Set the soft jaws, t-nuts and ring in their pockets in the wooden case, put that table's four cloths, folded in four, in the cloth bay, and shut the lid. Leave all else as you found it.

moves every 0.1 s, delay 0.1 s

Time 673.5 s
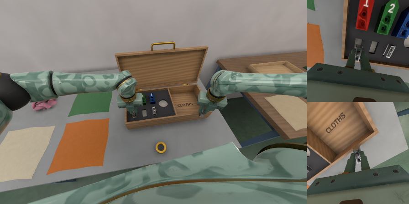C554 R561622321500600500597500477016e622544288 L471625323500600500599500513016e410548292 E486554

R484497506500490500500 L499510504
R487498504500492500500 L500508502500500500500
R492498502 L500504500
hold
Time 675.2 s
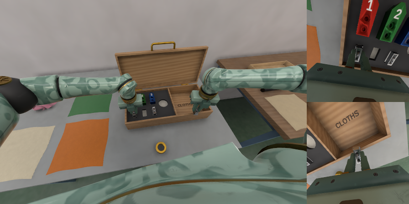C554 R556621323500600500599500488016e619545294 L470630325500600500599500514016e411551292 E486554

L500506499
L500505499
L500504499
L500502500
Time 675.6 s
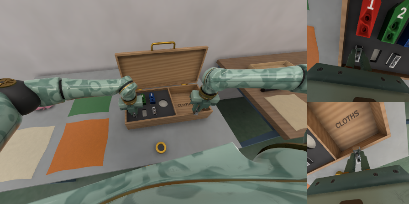C554 R556621323500600500599500488016e619544294 L470633325500600500599500514016e411553292 E486554

hold
hold
L500501500500499500516
hold
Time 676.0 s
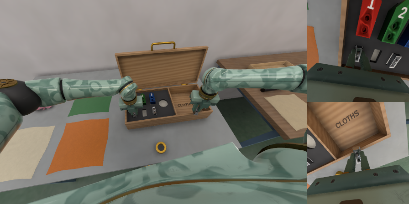C554 R556621323500600500599500488016e619545294 L470633325500600500599500515031e412553292 E486554

hold
hold
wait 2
R495499500500499500500 L500494499
R488499501500498500500 L499488499
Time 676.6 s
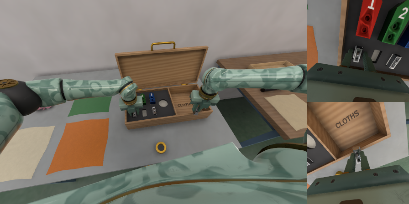C554 R556621323500600500599500488016e618545294 L470633325500600500599500515032e411553292 E486554

R482499501500496500500 L497483499500501500500
R479499502500495500500 L494481497
R477499503500495500500 L489479495e486489495
R474499503500495500500 L483479493
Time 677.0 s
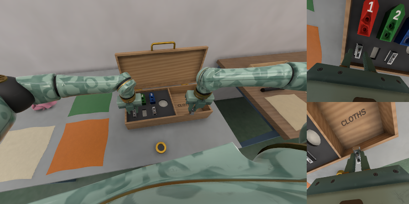C554 R548621324500600500600500494016e612545301 L469626324500600500599500514032e408548291 E486554

R470499502500495500500 L474481491
R468499502500495500500 L469484488500500500503
R465499502500495501500 L465487487
R462499501501496501500 L462489486
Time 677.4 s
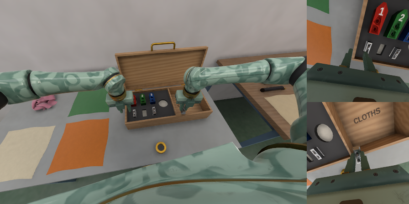C554 R537621325500600499600500500016e605547308 L459619321500600501599500514035e399544287 E486554

R460500500501496500500 L460491485
R460500500500496500500 L460494484499500500504
R459500500500496500500 L460495485
R459500501500497500500 L460495485499500501503
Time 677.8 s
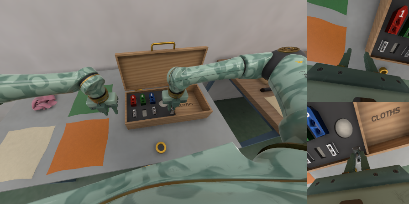C554 R518622326500600499600500507016e586548319 L441615314501600501599499514039e382539274 E486554

R459500501501497501500 L460495484
R460500500501496501500 L461495484500500500503
R460501500500496501500 L460496484
R462503500500496500500 L460495485
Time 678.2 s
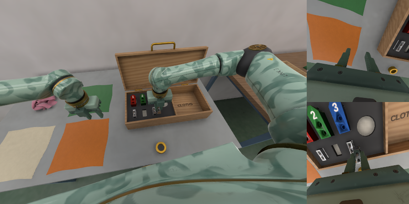C554 R501622326500600500599500512016e569550324 L424614308501600501599499514045e371537260 E486554

R468505500 L461495485
R474507501 L463496485499500501504
R480509501 L466496486
R487509500 L469496488
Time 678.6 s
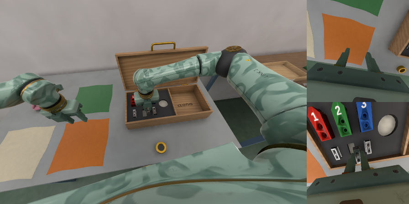C554 R488625327500600499599500515016e557552325 L408612302500600500599499514049e365536246 E486554

R493508500 L474497490
R497508500 L479497492
L489498496
hold
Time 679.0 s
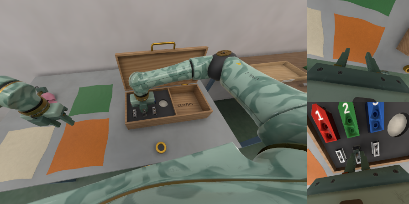C554 R485629327500600500599500515016e555555324 L398611299500600500599500514049e363535239 E486554

L500500500
hold
hold
R501501499
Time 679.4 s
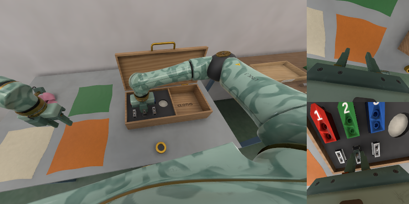C554 R485629327500600500599500515016e555555324 L397611299500600500599500514049e363535239 E486554

R501502500
R501504500500501500500
R500505500
R500506499
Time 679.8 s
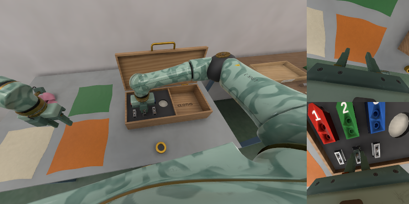C554 R485630327500600500599500514016e555555324 L397611299500600500599500514049e363535239 E486554

R500508499
R500510499 L500500500
R500505500
hold
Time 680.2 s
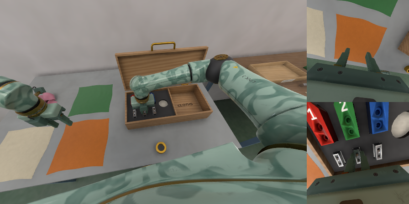C554 R485633327500600500599500514016e555557324 L398611299500600500599500514049e363535239 E486554

hold
hold
R501501500500500500516
hold
hold
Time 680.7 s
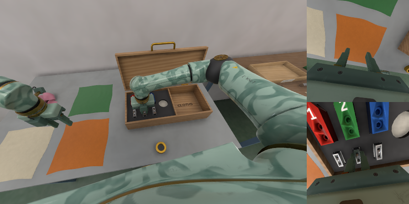C554 R485633327500600500599500514031e555558324 L398611299500600500599500514049e363536239 E486554

hold
hold
hold
R500493500
R500487499
